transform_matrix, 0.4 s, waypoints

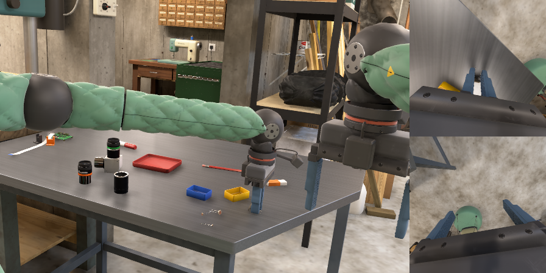R 692 -346 1030, 0 0 -100, 0 -100 0, 110. L 1012 -52 834, 0 0 -100, -98 -20 1, 15. Camera 155 -450 1260, 80 54 -26, 57 -82 7
right matrix: 1.000 0.001 -0.002 0.692 0.001 -1.000 0.001 -0.346 -0.002 -0.001 -1.000 1.030; gripper: 0.110
left matrix: 0.205 -0.979 -0.005 1.012 -0.979 -0.205 -0.004 -0.052 0.003 0.006 -1.000 0.834; gripper: 0.015

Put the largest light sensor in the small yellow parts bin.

left matrix: 0.095 -0.995 -0.001 1.021 -0.994 -0.095 -0.054 -0.035 0.053 0.006 -0.999 0.874; gripper: 0.014
